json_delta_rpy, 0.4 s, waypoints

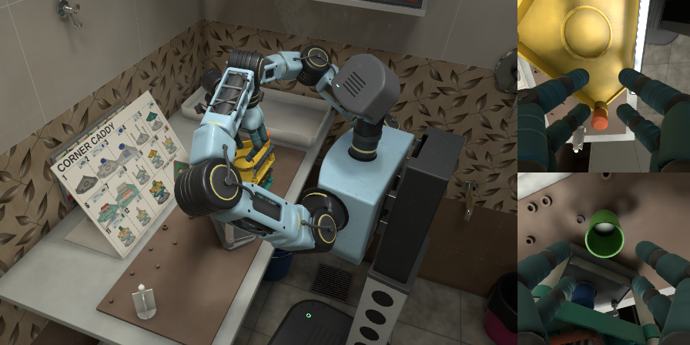R 469 15 166, 0 0 -100, -18 -98 0, 54, tips 19 -35 131, 19 35 131, -19 35 131, -19 -35 131. L 309 125 301, 1 -1 -100, -99 -11 -1, 24, tips 19 20 131, 19 -20 131, -19 -20 131, -19 20 131. Base. Camera -134 835 904, 38 -68 -63, -85 -52 4

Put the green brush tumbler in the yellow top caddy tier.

{"right": {"position": {"x": -0.1, "y": -0.6, "z": -45.8}, "rotation": {"roll": 0.1, "pitch": 0.0, "yaw": 0.1}, "grip": 0.49, "thumb": {"thumb_x": 0.0, "thumb_y": -0.3, "thumb_z": 0.0}, "index": {"index_x": 0.0, "index_y": 0.5, "index_z": 0.0}, "middle": {"middle_x": 0.0, "middle_y": 0.5, "middle_z": 0.0}, "ring": {"ring_x": 0.0, "ring_y": -0.6, "ring_z": -0.1}}, "left": {"position": {"x": 52.8, "y": 109.5, "z": -23.8}, "rotation": {"roll": 0.7, "pitch": 0.1, "yaw": 1.0}, "thumb": {"thumb_x": 0.0, "thumb_y": -0.1, "thumb_z": 0.0}, "index": {"index_x": 0.0, "index_y": -0.1, "index_z": -0.1}, "middle": {"middle_x": 0.0, "middle_y": 0.7, "middle_z": 0.0}, "ring": {"ring_x": 0.0, "ring_y": -0.1, "ring_z": 0.1}}, "base": {"forward": 0.0, "left": -0.1, "turn_left": 0.0}}
